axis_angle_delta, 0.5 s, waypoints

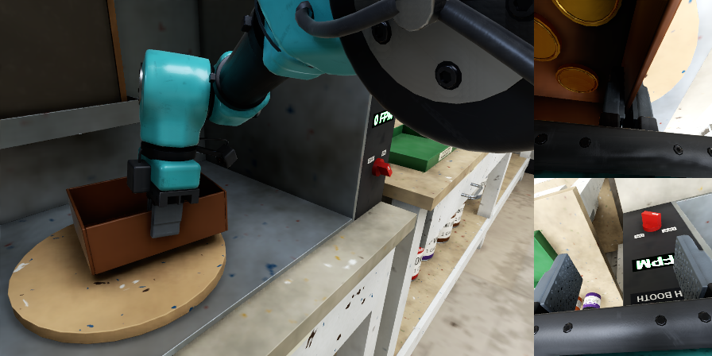R 614 -303 255, 0 0 -100, 0 100 0, 94. L 767 161 84, 2 17 -99, -98 17 1, 4. Camera 369 362 346, 64 -65 -40, -71 -71 2

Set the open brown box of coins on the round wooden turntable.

right position: 0.0 0.0 0.0
left position: -0.2 2.6 -2.1; rotation: 0.01 -0.01 1.00 13.2; gripper: 0.0
